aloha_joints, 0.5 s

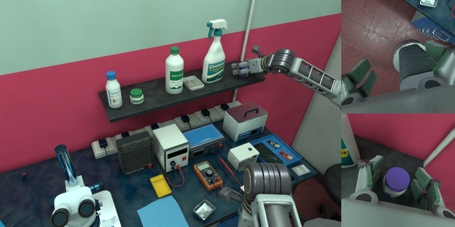R joints 84 90 -56 105 -130 80 -130, 569 -666 322, 65 -56 -51, -65 -76 1, 75. L joints 121 39 -91 109 -62 99 -108, 446 84 233, 0 0 -100, 0 -100 0, 112. Torso joints 125. Camera 520 442 882, 27 -74 -62, -94 -34 1
[2.106, 0.674, -1.595, 1.898, -1.073, 1.724, -1.883, 1.00, 1.470, 1.576, -0.975, 1.841, -2.264, 1.391, -2.276, 0.67, 0.125]

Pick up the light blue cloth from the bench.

[2.106, 0.675, -1.595, 1.898, -1.073, 1.724, -1.883, 1.00, 1.527, 1.577, -0.896, 1.930, -2.220, 1.546, -2.287, 0.67, 0.125]
